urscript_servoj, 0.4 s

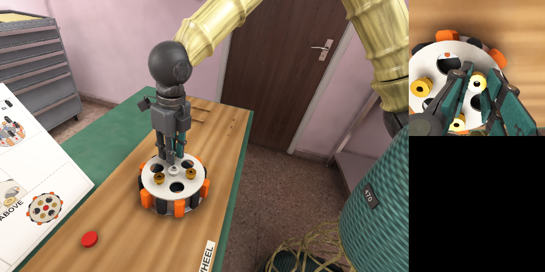R joints 138 10 40 104 139 53 75, 684 33 105, -1 0 -100, -33 -94 0, 22. Torso joints 511. Camera 518 389 463, 18 -78 -60, -95 -30 10
servoj([2.4030, 0.1690, 0.7057, 1.8188, 2.4277, 0.9316, 1.3005])
rq_move(204)
set_torso([0.511])

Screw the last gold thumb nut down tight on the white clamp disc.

servoj([2.4166, 0.1523, 0.6836, 1.8184, 2.4576, 0.9180, 1.3556])
rq_move(254)
